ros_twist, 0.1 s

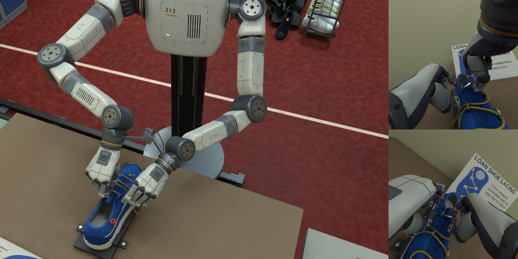R 712 -135 990, 21 0 -98, 95 -24 21, 0, tips 17 36 106, 19 50 107, 7 45 62, -10 43 56, -22 42 51. L 728 -86 989, 45 -62 -64, -80 4 -60, 5, tips 18 -33 106, 18 -62 108, 6 -44 74, -10 -40 66, -21 -39 60. Base. Camera 1253 139 1945, -65 -5 -76, -12 99 4

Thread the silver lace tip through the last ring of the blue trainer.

right_twist: {linear: {x: 0.004, y: 0.027, z: -0.011}, angular: {x: 0.24, y: -0.12, z: -0.18}}
right_gripper: {position: 0.000}
right_thumb: {thumb_x: 0.000, thumb_y: 0.000, thumb_z: 0.000}
right_index: {index_x: 0.000, index_y: 0.000, index_z: 0.000}
right_middle: {middle_x: 0.000, middle_y: 0.000, middle_z: 0.000}
right_ring: {ring_x: 0.000, ring_y: 0.000, ring_z: 0.000}
right_little: {little_x: 0.000, little_y: 0.000, little_z: 0.000}
left_twist: {linear: {x: -0.012, y: -0.023, z: -0.011}, angular: {x: -0.10, y: 0.02, z: -0.09}}
left_gripper: {position: 0.005}
left_thumb: {thumb_x: 0.000, thumb_y: 0.000, thumb_z: 0.000}
left_index: {index_x: 0.000, index_y: 0.000, index_z: 0.000}
left_middle: {middle_x: 0.000, middle_y: 0.000, middle_z: 0.000}
left_ring: {ring_x: 0.000, ring_y: 0.000, ring_z: 0.000}
left_little: {little_x: 0.000, little_y: 0.000, little_z: 0.000}
cmd_vel: {linear: {x: 0.000, y: 0.000}, angular: {z: 0.00}}
